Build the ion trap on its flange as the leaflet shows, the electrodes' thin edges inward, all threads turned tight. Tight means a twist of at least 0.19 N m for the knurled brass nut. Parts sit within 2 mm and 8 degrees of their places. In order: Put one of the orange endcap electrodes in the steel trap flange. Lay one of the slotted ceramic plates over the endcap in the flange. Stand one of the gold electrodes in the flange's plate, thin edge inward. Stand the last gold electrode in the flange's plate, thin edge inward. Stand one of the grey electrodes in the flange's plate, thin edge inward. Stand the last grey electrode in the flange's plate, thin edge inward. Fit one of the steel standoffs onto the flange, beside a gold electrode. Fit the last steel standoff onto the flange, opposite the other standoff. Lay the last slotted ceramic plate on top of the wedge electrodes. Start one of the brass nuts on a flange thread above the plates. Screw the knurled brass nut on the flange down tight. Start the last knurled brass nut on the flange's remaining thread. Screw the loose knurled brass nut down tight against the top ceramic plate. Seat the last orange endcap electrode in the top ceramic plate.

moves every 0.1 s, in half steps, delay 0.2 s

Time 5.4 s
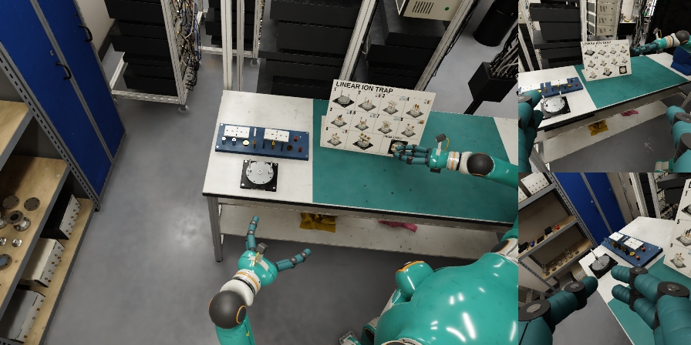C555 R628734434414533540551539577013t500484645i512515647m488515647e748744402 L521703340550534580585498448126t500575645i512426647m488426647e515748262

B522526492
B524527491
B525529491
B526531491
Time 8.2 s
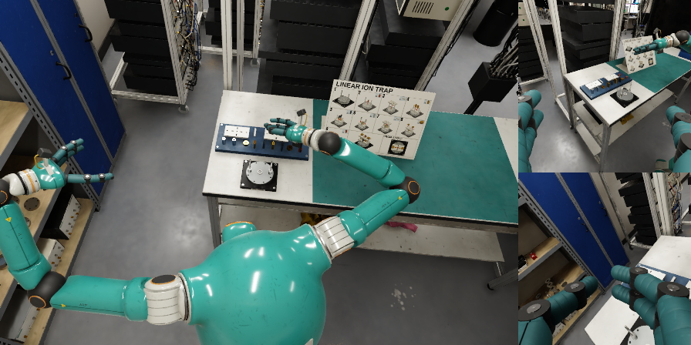C555 R519734461426533559567539563013t500484645i512515647m488515647e630744402 L394703395567534566571498430126t500575645i512426647m488426647e371748319

B525529491
B523528492
B522526492
B520524493
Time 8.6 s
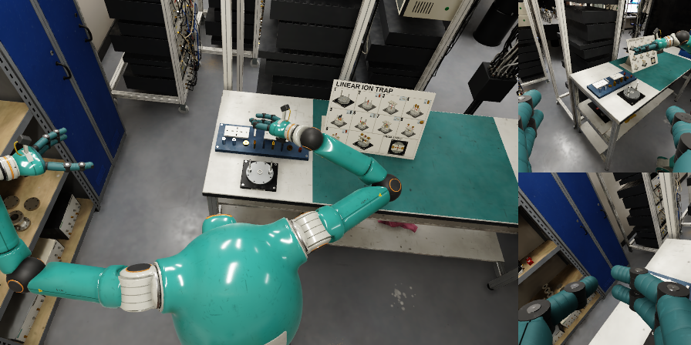C555 R507734466428533561569539561013t500484645i512515647m488515647e615744404 L379703403569534564569499427126t500575645i512426647m488426647e354748328

B518521493
B517519494
B516518494
B513516495
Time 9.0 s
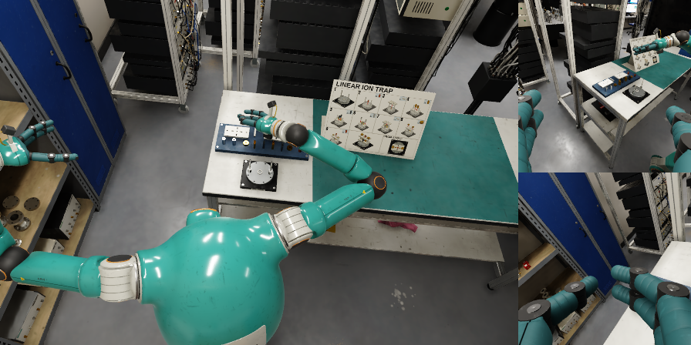C555 R497734470429533562570539560013t500484645i512515647m488515647e603744406 L368703410570534563567498426126t500575645i512426647m488426647e341748336

B511514496
B510512497
B508509497
B506507498
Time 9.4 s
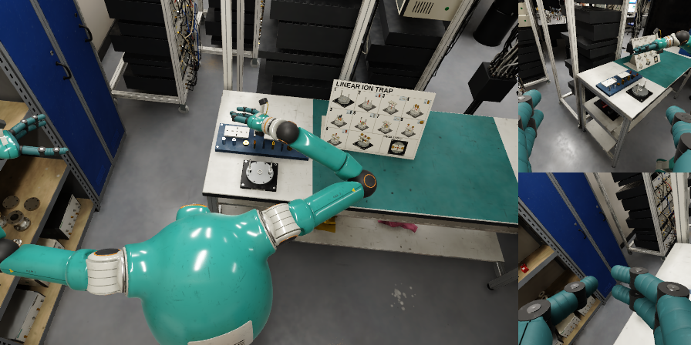C555 R491734473430533563571539559013t500484645i512515647m488515647e596744407 L361703415571534562566498425126t500575645i512426647m488426647e332748341

B504505499
hold
hold
hold
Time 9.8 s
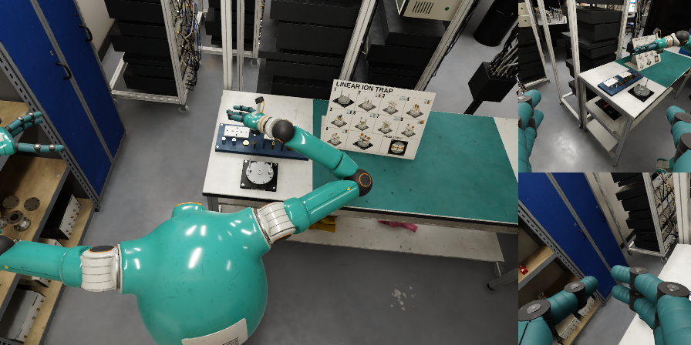C555 R488734474430533564571539558013t500484645i512515647m488515647e592744408 L358703417571534562566498425126t500575645i512426647m488426647e328748344

hold
hold
hold
E491505
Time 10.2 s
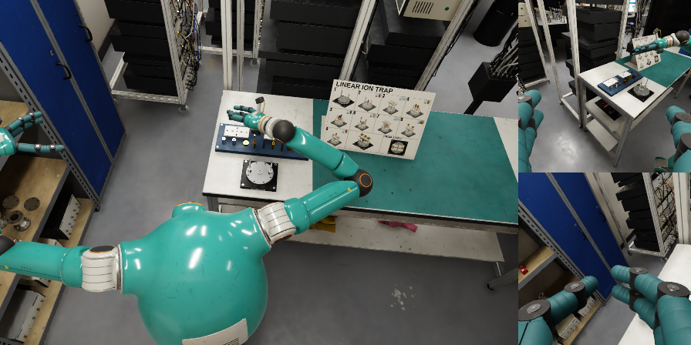C555 R488734474430533564571539558013t500484645i512515647m488515647e592744408 L358703417571534562566499425126t500575645i512426647m488426647e328748344

E468518
E436536
E409551
E398557
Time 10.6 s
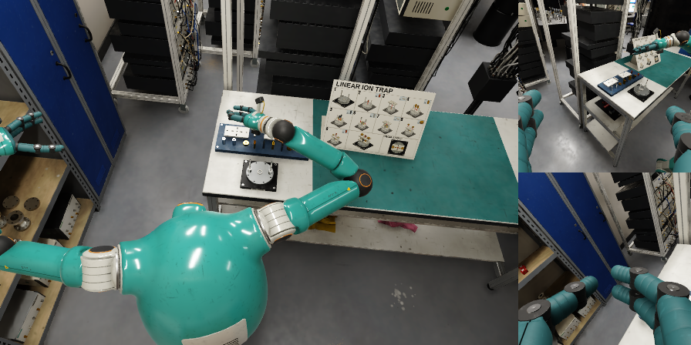C555 R488734474430533564571539558013t500484645i512515647m488515647e592744408 L358703417571534562566499425126t500575645i512426647m488426647e328748344

E409551
E438535
hold
hold
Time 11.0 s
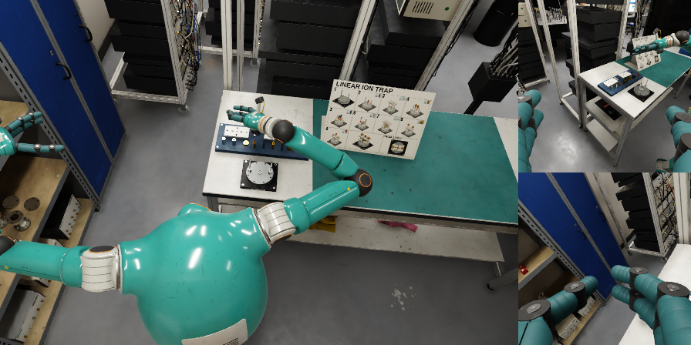C555 R488734474430533564571539558013t500484645i512515647m488515647e592744408 L358703417571534562566499425126t500575645i512426647m488426647e328748344

hold
hold
hold
hold
hold
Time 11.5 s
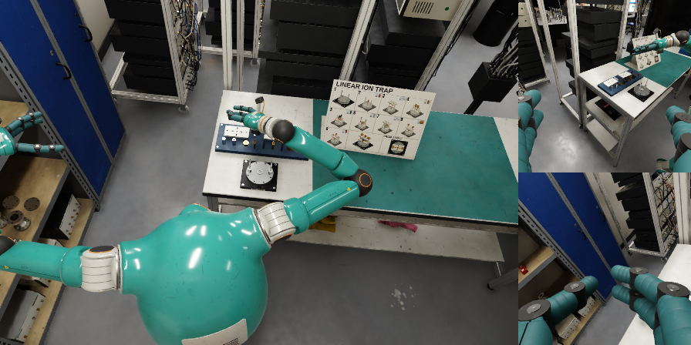C555 R488734474430533564571539558013t500484645i512515647m488515647e592744408 L358703417571534562566499425126t500575645i512426647m488426647e328748344

R501502502
R503506510498500496500
R508514521497502490500e494498510
R511522530497504486500e490502516
R515530537495502482500e488500520
R519538546493502477500e487496522
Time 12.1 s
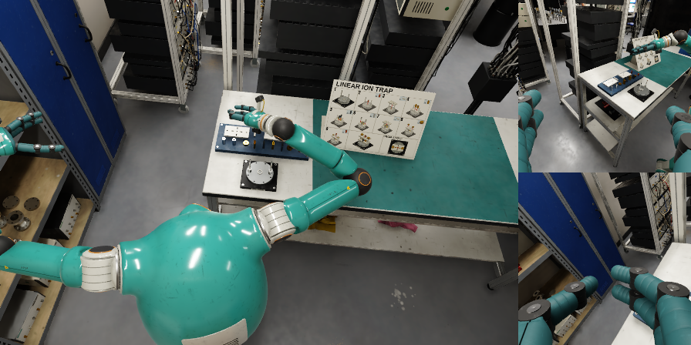C555 R489736477432537564574536557013t500484645i512515647m488515647e591743409 L358703416571534562566499425126t500575645i512426647m488426647e328748344

R525546553490502471500e484492526
R529552553489500465500e480488531
R533560551487496462500
R536558549484494461500
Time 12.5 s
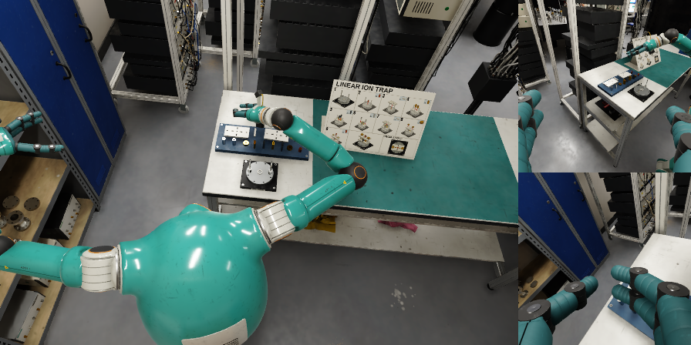C555 R494746487442553562580525554013t500484645i512515647m488515647e588743414 L358703416571534562566499425126t500575645i512426647m488426647e328747344

R542556543481492458500e476478532
R548554536480488456500e474472533
R551548530478484457500e473470532
R555542524476484458500e473470530
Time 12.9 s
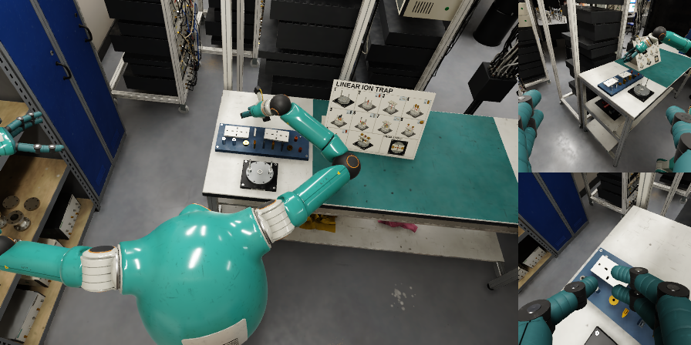C555 R503759497458575551582507557013t500484645i512515647m488515647e583739421 L358703417571534562566499425126t500575645i512426647m488426647e328748344

R558528517478482462500e472466528
R558522508476482465500e474468524
R558510504476482470500e475466522
R556500500476482474500e477466516
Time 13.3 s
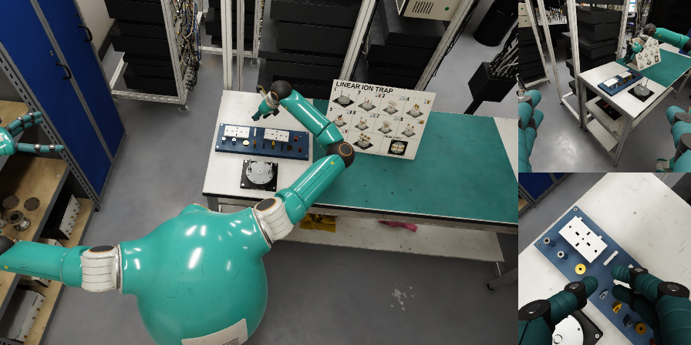C555 R516768501478592532574494567013t500484645i512515647m488515647e577733427 L358703417571534562566499425126t500575645i512426647m488426647e328748344

R553494498477484478500e480468513
R546490494479486481500e481472512
R541490493481488485500e485476510
R535484493486490489500e489478505
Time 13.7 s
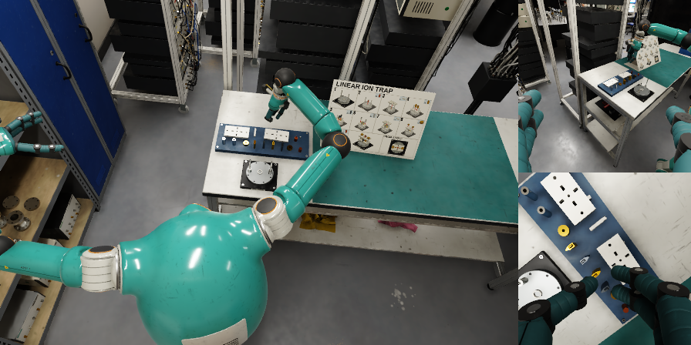C555 R529768501493599513564495577013t500484645i512515647m488515647e573725431 L358703417571534562566499425126t500575645i512426647m488426647e328747344

R526486494489492492500e492482502
R518490495493496495500e494486501
R510496497496498497500
hold
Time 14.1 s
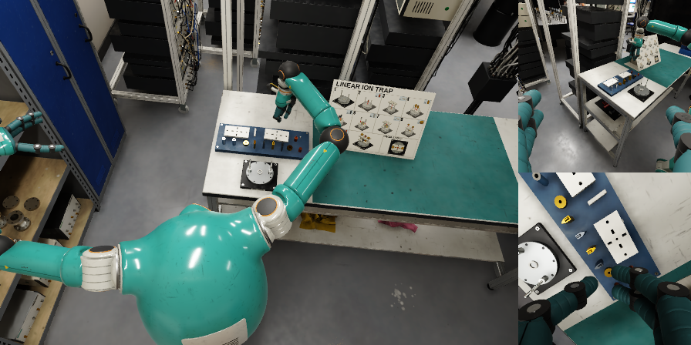C555 R536765499500600502558498582013t500484645i512515647m488515647e570721432 L358703416571534562566499425126t500575645i512426647m488426647e328748344

R500500500
hold
hold
R511508503500504500500
R525520510500508500500
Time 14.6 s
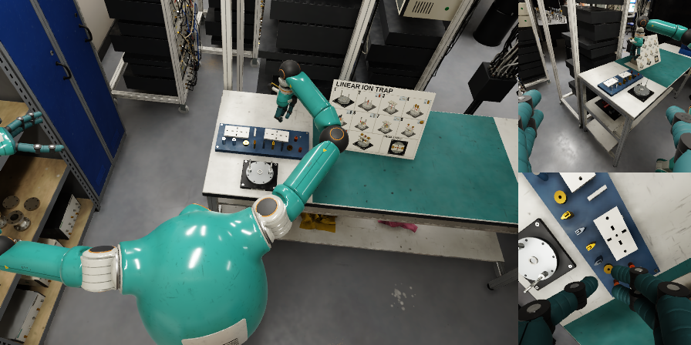C555 R537765498500600501557499582013t500484645i512515647m488515647e570720432 L358703417571534562566499425126t500575645i512426647m488426647e328748344

R539536514500514500500
R547548517500520500500
R552562518500524500500
R553572520500524500500
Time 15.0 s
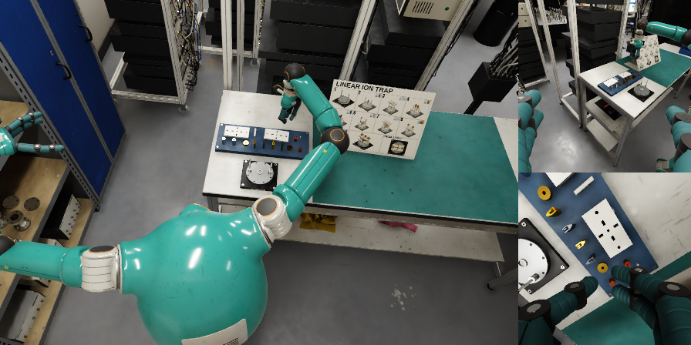C555 R543771501500600501564499577013t500484645i512515647m488515647e571721432 L358703417571534562566499425126t500575645i512426647m488426647e328748344

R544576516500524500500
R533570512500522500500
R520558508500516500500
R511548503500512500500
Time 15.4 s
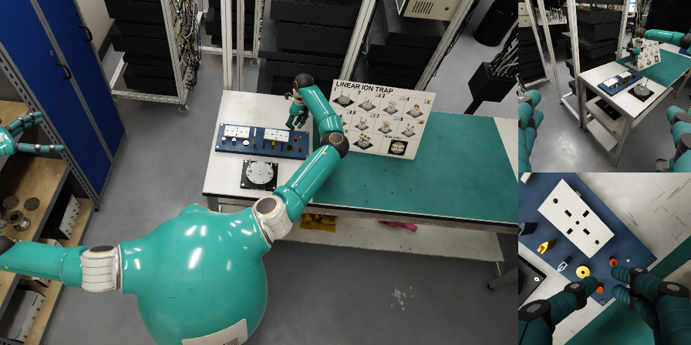C555 R553786504500600500577500564013t500484645i512515647m488515647e572727432 L358703417571534562566499425126t500575645i512426647m488426647e328748344

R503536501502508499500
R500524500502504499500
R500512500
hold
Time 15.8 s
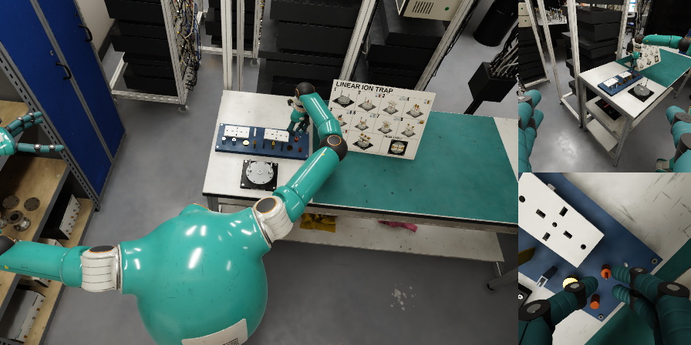C555 R555796505501600500582499558013t500484645i512515647m488515647e572731432 L358703417571534562566499425126t500575645i512426647m488426647e328748344

hold
hold
R503486492500494500500
R507476483500488500500
R511484469500480500500
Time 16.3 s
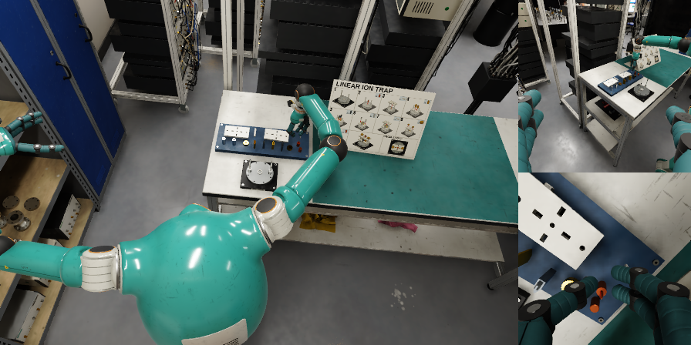C555 R555796505501600501581499558013t500484645i512515647m488515647e572732432 L358703417571534562566499425126t500575645i512426647m488426647e328748344

R513502460498476501500
R511514472498484501500
R503518489500492500500
R499514498
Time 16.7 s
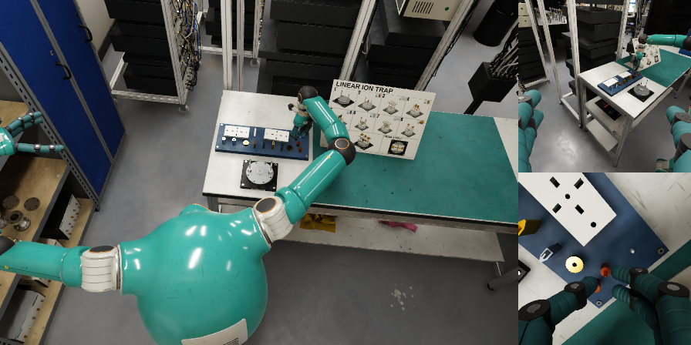C555 R558794498501600500572499569013t500484645i512515647m488515647e577729427 L358703417571534562566499425126t500575645i512426647m488426647e328748344

hold
hold
R501514502
R501528502
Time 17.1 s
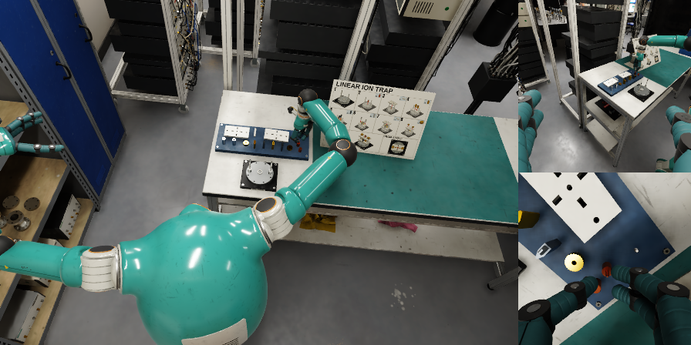C555 R558796498501600501571499571013t500484645i512515647m488515647e578729426 L358703417571534562566498425126t500575645i512426647m488426647e328748344

R500534500
R500530500501500502500
R500522500
R500514500
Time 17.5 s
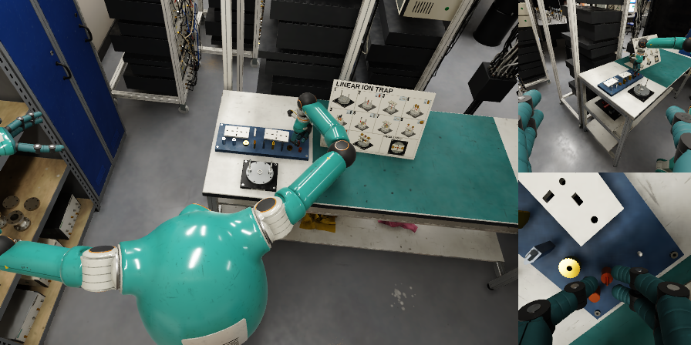C555 R558802498501600501571499571013t500484645i512515647m488515647e578731427 L358703417571534562566498425126t500575645i512426647m488426647e328748344

R500506500
hold
hold
Rt500504500i500496500m500496500
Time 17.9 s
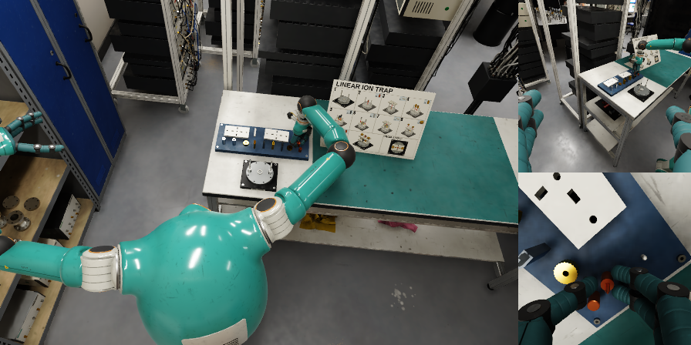C555 R558805498500600501571499571013t500484645i512515647m488515647e578733427 L358703417571534562566499425126t500575645i512426647m488426647e328748344

Ri500495500m500495500
Rt500505500i500495500m500495500
Rt500505500i500495500m500495500
Rt500499500i500497500m500495500
Rt500502499i500498499m500497499
Rt500507496i500495497m500495497
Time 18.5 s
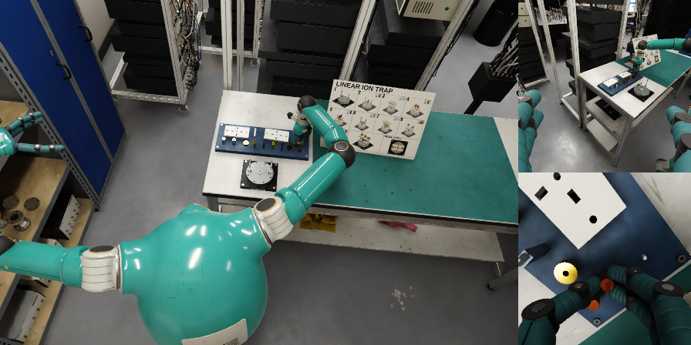C555 R558805498500600501571499571005t500488646i512511647m488511647e578732427 L358703417571534562566499425126t500575645i512426647m488426647e328748344

Rt500512494i500493496m500493496
R500498500t500511495
R500486500500498500500i500494498
R496472497500494500500m500493497
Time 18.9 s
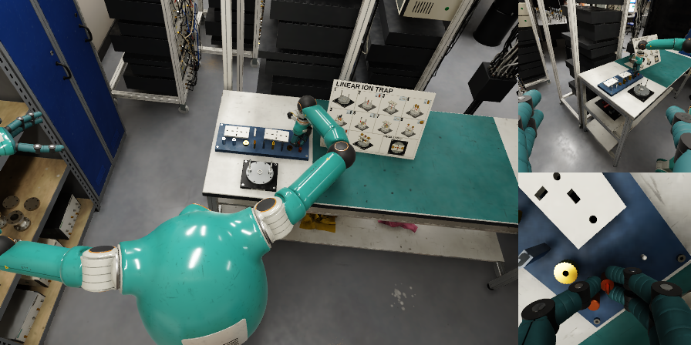C555 R558805498500600501571499571003t500489645i512509646m488509646e578732427 L358703417571534562566499425126t500575645i512426647m488426647e328748344

R484456486500488500500
R469448471500482500500i500493497
R454446454500476500500
R440450443500472500500
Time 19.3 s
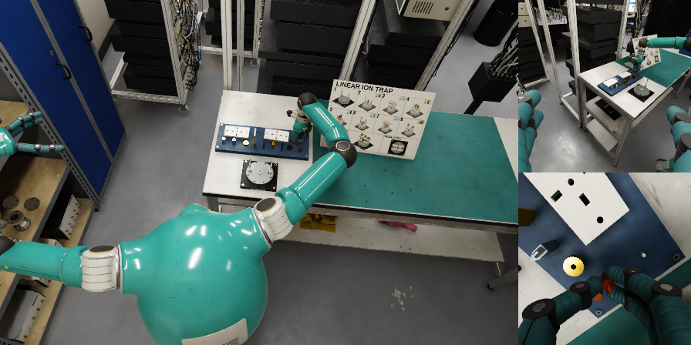C555 R557799497500600501567499574002t500490644i512509646m488509646e579730426 L358703417571534562566499425126t500575645i512426647m488426647e328748344

R432460436497470499500
R430470433497470499500
R427480432498472501500
R426488430498472501500e500482496
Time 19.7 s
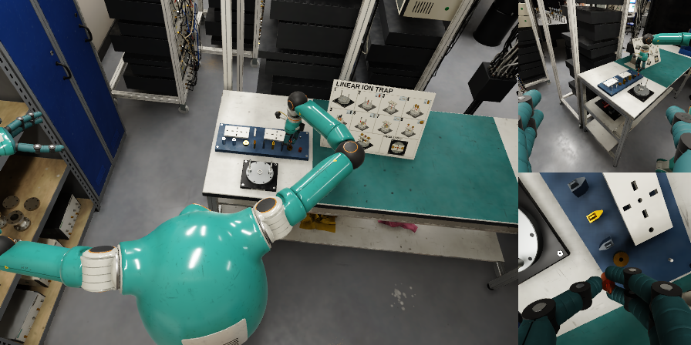C555 R544789485501600501551499586002t500490644i512509646m488509646e582724421 L358703417571534562566499425126t500575645i512426647m488426647e328748344

R426500430498470501500e496490502
R428512433500470500500
R440530443498474501500
R450542456499476503500
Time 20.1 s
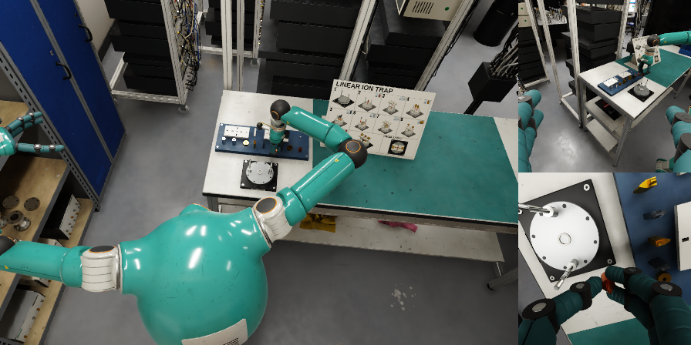C555 R528786470501600501530499595002t500490644i512509646m488509646e582721420 L358703417571534562566499425126t500575645i512426647m488426647e328748344

R468546472499482503500
R483546484498486501500
R494536492500490500500
R499526498
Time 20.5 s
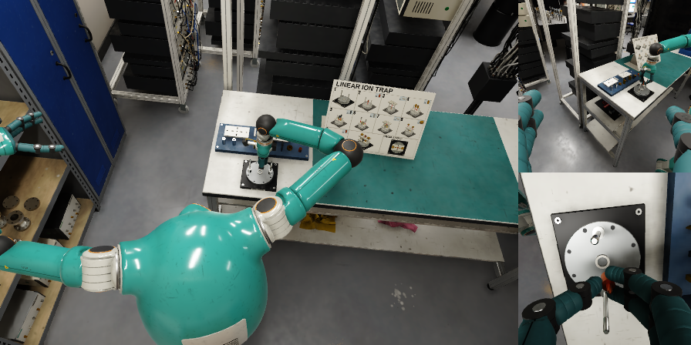C555 R517794460500600501513499599002t500490644i512509646m488509646e581724423 L358703417571534562566498425126t500575645i512426647m488426647e328748344

hold
hold
R500500500
hold
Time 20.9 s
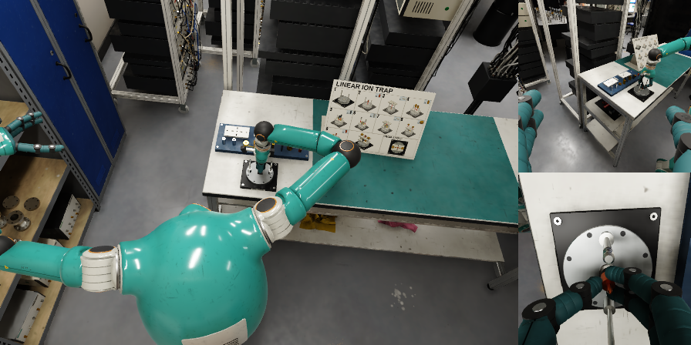C555 R516800459500600501509499600002t500490644i512509646m488509646e580727424 L358703417571534562566499425126t500575645i512426647m488426647e328748344

hold
R499502498509500500500
R497506499517500498500
R499506498513500498500
R499506498
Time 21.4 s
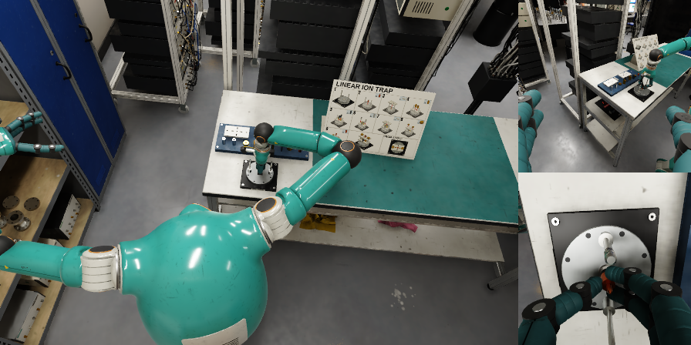C555 R516800459500600505509495599002t500490644i512509646m488509646e581727423 L358703417571534562566499425126t500575645i512426647m488426647e328748344

R500508500
R500510500
R500508500
hold
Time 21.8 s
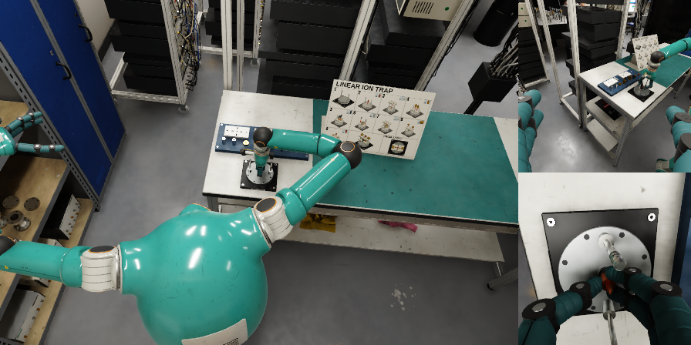C555 R516802459501600509509491599002t500490644i512509646m488509646e581727423 L358703417571534562566499425126t500575645i512426647m488426647e328748344

R500502500
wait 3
Rt500505498i500497498m500497498
Rt500490501i500512501m500511501
Rt500475502i500525501m500525501
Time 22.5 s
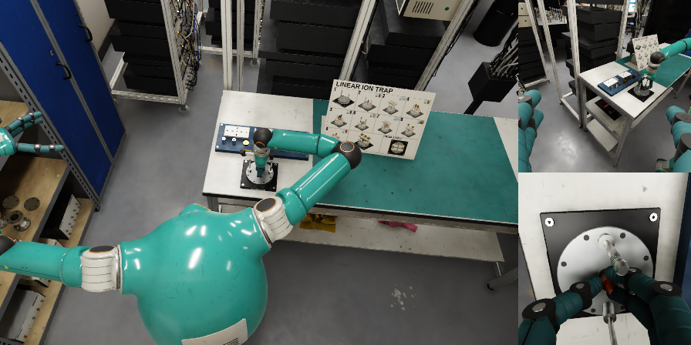C555 R516803459501600509509491599001t500490644i512509646m488509646e581728423 L358703417571534562566499425126t500575645i512426647m488426647e328748344

Rt500469502i500531501m500531501
Rt500474500i500526500m500525500
Ri500515499
hold
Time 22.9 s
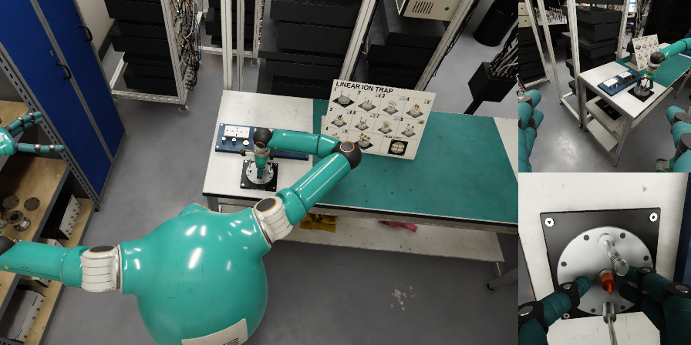C555 R516803459501600509509491599040t500471646i512528647m488528647e581728423 L358703417571534562566499425126t500575645i512426647m488426647e328748344

Ri500502500
hold
hold
R500492500
R501476502
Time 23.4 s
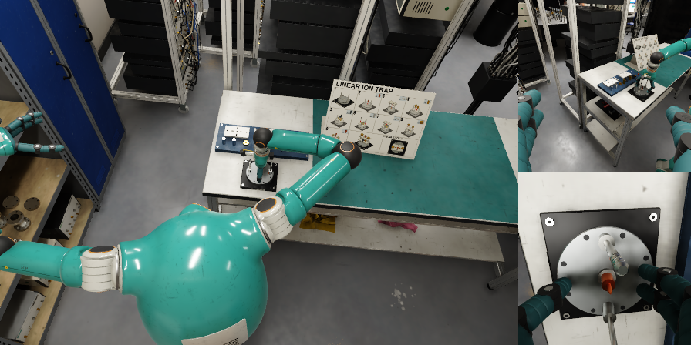C555 R516803459501600509509491599069t500456645i512543647m488542647e581728423 L358703417571534562566499425126t500575645i512426647m488426647e328748344

R504456512
R511442530498500501500
R522444556496502502500
R530458581496502502500
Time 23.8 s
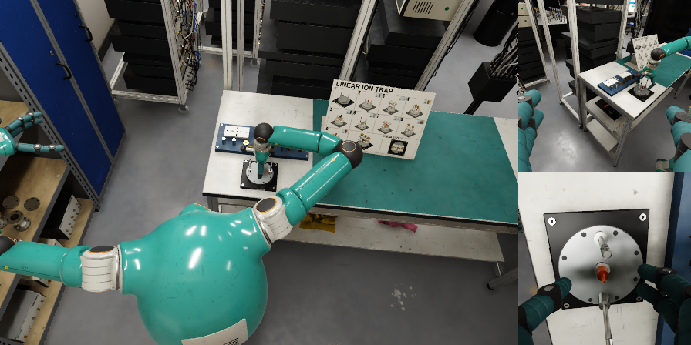C555 R516796461501600509509491599069t500456645i512543647m488542647e581726422 L358703417571534562566499425126t500575645i512426647m488426647e328748344

R535474595496502502500
R537488600496502500500
R537500603496502500500e465514538
R536512601496502502500
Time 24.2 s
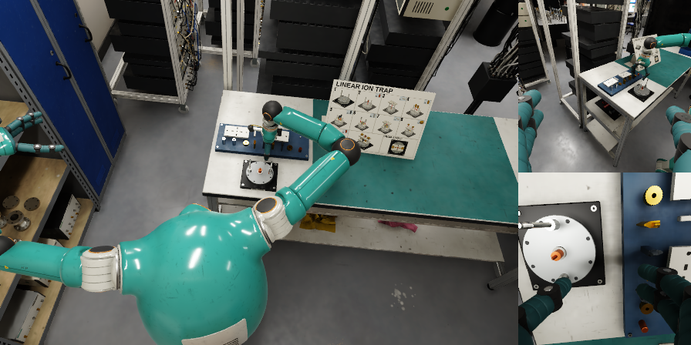C555 R523788478499600506511495599069t500456645i512543647m488542647e579725424 L358703417571534562566499425126t500575645i512426647m488426647e328748344

R535520595
R532526585498500501500
R526532570
R519538551499502498500
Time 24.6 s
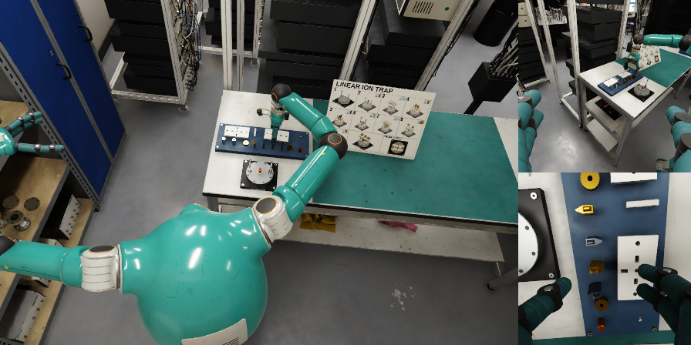C555 R531791499498600502512498599069t500456645i512543647m488542647e571729433 L358703417571534562566499425126t500575645i512426647m488426647e328748344

R512536532
R505530513500500500500
R502520504
hold
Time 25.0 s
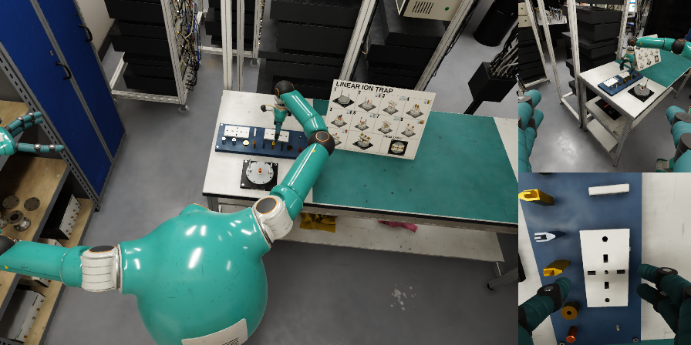C555 R535798509498600501512500599069t500456645i512543647m488542647e563735439 L358703417571534562566499425126t500575645i512426647m488426647e328748344

hold
hold
R500508500
R498518501502502499500
R498522501
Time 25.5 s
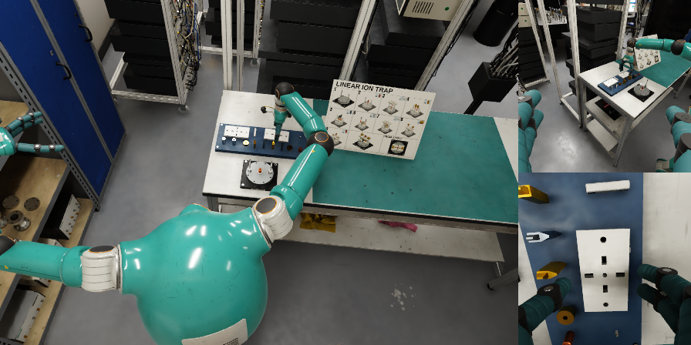C555 R535800509498600501512500599069t500456645i512543647m488542647e562736439 L358703417571534562566499425126t500575645i512426647m488426647e328748344

R500520500
R500516500
R500510500
hold
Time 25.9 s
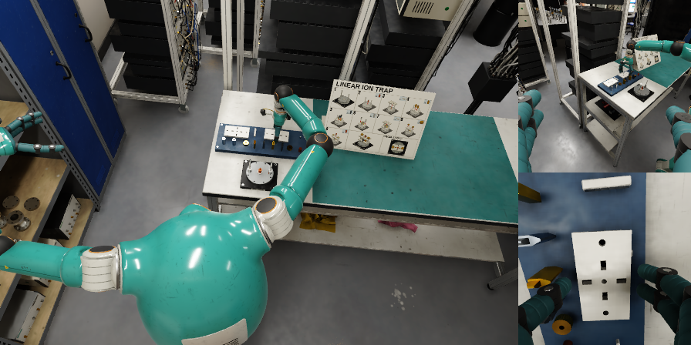C555 R535804509498600501513499599069t500456645i512543647m488542647e562738439 L358703417571534562566499425126t500575645i512426647m488426647e328748344

hold
hold
Rt500509500i500492500m500492500
R500500500t500503500i500498500m500498500
Rt500508500i500494500m500494500
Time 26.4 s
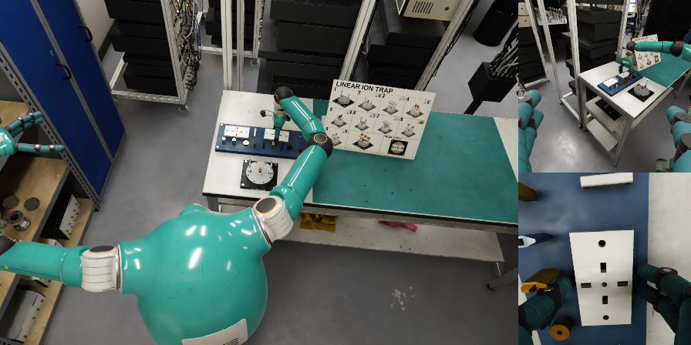C555 R535805509498600501513499599069t500456645i512543647m488542647e562738439 L358703417571534562566499425126t500575645i512426647m488426647e328748344

Rt500505500i500495500m500495500
hold
Rt500499500i500495500m500499500
Rt500506499i500496499m500496499
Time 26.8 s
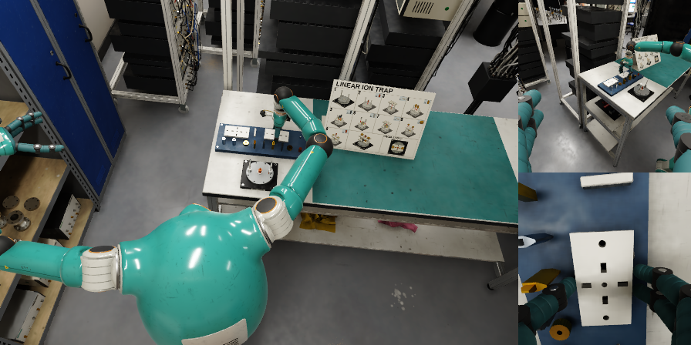C555 R535805509498600502513499599057t500463645i512537647m488537647e562738439 L358703417571534562566499425126t500575645i512426647m488426647e328748344

Rt500512498i500492499m500492499
Rt500518496i500490498m500488498
Ri500489498
R500492500t500517497i500487498m500487498
R500478500
R495458491
